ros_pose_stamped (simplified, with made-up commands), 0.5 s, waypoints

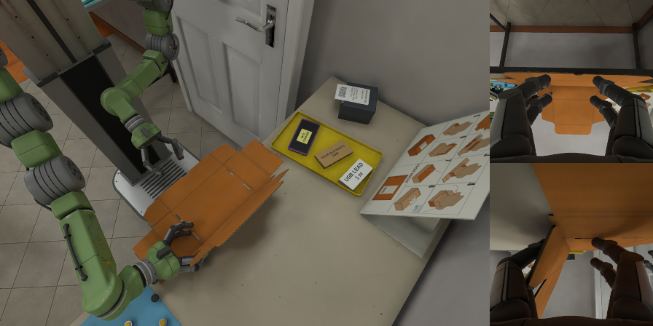R 628 -117 831, 4 85 -53, -100 4 -2, 63, tips 18 -40 147, 18 39 147, -18 40 147, -18 -39 147. L 382 -12 842, 83 -3 -56, 3 100 0, 64, tips 18 40 147, 18 -40 147, -18 -40 147, -18 40 147. Base. Camera 872 -139 1578, -36 34 -87, 74 68 -4
right_pose: {position: {x: 0.6278, y: -0.1172, z: 0.8313}, orientation: {x: -0.611, y: 0.625, z: 0.330, w: 0.356}}
right_gripper: {position: 0.0634}
right_thumb: {thumb_x: 0.0182, thumb_y: -0.0403, thumb_z: 0.1467}
right_index: {index_x: 0.0184, index_y: 0.0391, index_z: 0.1468}
right_middle: {middle_x: -0.0184, middle_y: 0.0399, middle_z: 0.1466}
right_ring: {ring_x: -0.0184, ring_y: -0.0393, ring_z: 0.1470}
left_pose: {position: {x: 0.3818, y: -0.0121, z: 0.8418}, orientation: {x: 0.013, y: 0.883, z: -0.009, w: 0.470}}
left_gripper: {position: 0.0638}
left_thumb: {thumb_x: 0.0183, thumb_y: 0.0402, thumb_z: 0.1467}
left_index: {index_x: 0.0184, index_y: -0.0396, index_z: 0.1467}
left_middle: {middle_x: -0.0184, middle_y: -0.0401, middle_z: 0.1466}
left_ring: {ring_x: -0.0184, ring_y: 0.0401, ring_z: 0.1466}
base: {forward: 0.0000, left: 0.0000, turn_left: 0.000}

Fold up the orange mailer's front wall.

right_pose: {position: {x: 0.6256, y: -0.1175, z: 0.8271}, orientation: {x: -0.614, y: 0.623, z: 0.326, w: 0.358}}
right_gripper: {position: 0.0635}
right_thumb: {thumb_x: 0.0182, thumb_y: -0.0404, thumb_z: 0.1467}
right_index: {index_x: 0.0184, index_y: 0.0395, index_z: 0.1475}
right_middle: {middle_x: -0.0184, middle_y: 0.0403, middle_z: 0.1468}
right_ring: {ring_x: -0.0184, ring_y: -0.0342, ring_z: 0.1459}
left_pose: {position: {x: 0.3814, y: -0.0120, z: 0.8419}, orientation: {x: 0.013, y: 0.883, z: -0.009, w: 0.470}}
left_gripper: {position: 0.0643}
left_thumb: {thumb_x: 0.0183, thumb_y: 0.0404, thumb_z: 0.1467}
left_index: {index_x: 0.0184, index_y: -0.0400, index_z: 0.1467}
left_middle: {middle_x: -0.0184, middle_y: -0.0397, middle_z: 0.1468}
left_ring: {ring_x: -0.0184, ring_y: 0.0397, ring_z: 0.1468}
